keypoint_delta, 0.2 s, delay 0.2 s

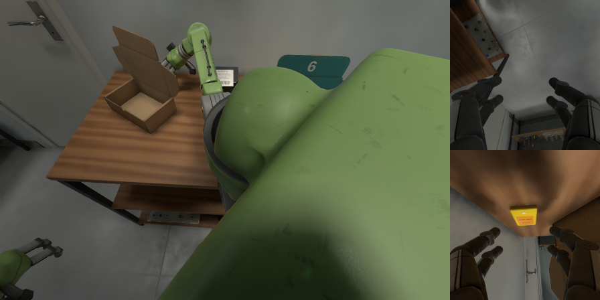R -274 482 753, -74 64 21, -28 0 -96, 81, tips 18 -48 146, 18 49 146, -18 48 146, -18 -49 147. L -486 556 5, -23 97 11, -47 -1 -88, 78, tips 18 47 146, 18 -47 146, -18 -47 146, -18 47 146. Base. Head -63 56. Camera 1354, 0 83 56, 100 0 0

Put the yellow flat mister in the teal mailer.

R500506500502499505500499497t500501500i500501500m500499500r500500500 L500506500499499496503499504t500500500i500500500m500500500r500500500 B500500500
